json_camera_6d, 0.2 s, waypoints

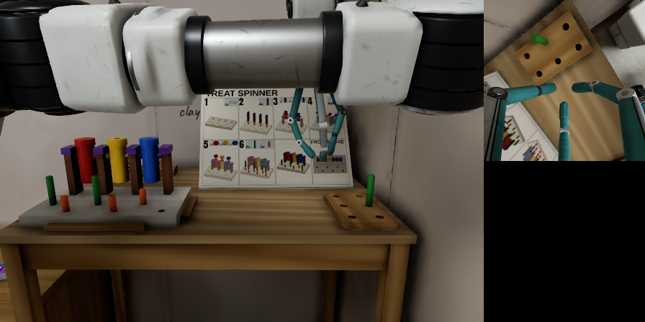R 167 -17 678, 15 94 30, -89 26 -37, 27, tips 0 -21 199, 17 10 199, -17 10 200. Camera 287, -1 -97 -24
{"arm": {"position": [0.167, -0.017, 0.678], "rotation": [0.423, 0.212, -0.881, -0.893, 0.264, -0.366], "gripper": 0.027, "thumb": [0.000, -0.021, 0.199], "index": [0.017, 0.010, 0.199], "middle": [-0.017, 0.010, 0.200]}}

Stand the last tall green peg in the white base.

{"arm": {"position": [0.230, -0.012, 0.678], "rotation": [0.423, 0.212, -0.881, -0.888, 0.293, -0.355], "gripper": 0.028, "thumb": [0.000, -0.021, 0.199], "index": [0.017, 0.009, 0.199], "middle": [-0.017, 0.010, 0.200]}}
